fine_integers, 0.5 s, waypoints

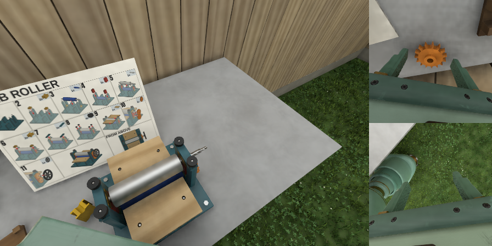R 318 -418 303, 1 0 -100, 27 -96 0, 85. L 365 685 24, 27 4 -96, -15 99 0, 86. Base. Head 12 52. Camera 146 16 551, 60 13 -79, 21 -98 0
31829,-41751,30326,31103,4222,178,8544,36539,68527,2397,-2107,28630,252,8621,0,0,0,2082,9089

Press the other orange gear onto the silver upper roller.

31801,-41763,30350,31100,4223,177,8544,36615,68524,1873,-2090,28632,397,4621,-4,8,-3,2083,9095
